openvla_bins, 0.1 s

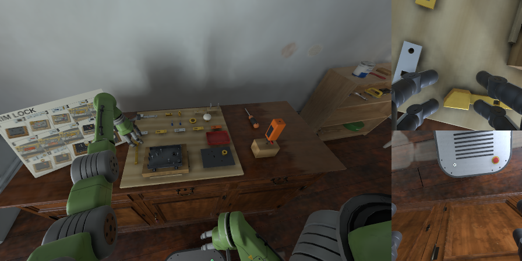R 102 440 591, 0 68 73, -100 2 -3, 126, tips 18 -74 147, 18 74 147, -18 74 147, -18 -74 147. L -314 48 807, 26 64 73, 37 63 -68, 40, tips 18 28 147, 18 -28 147, -18 -28 147, -18 28 147. Base. Camera 1617, 0 -68 -73

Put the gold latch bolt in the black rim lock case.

128 128 128 128 128 128 255 128 128 128 128 128 128 128 128 128 128 128 128 128 129 129 128 128 128 81 128 128 128 128 128 128 128 128 128 128 128 128 128 128 128
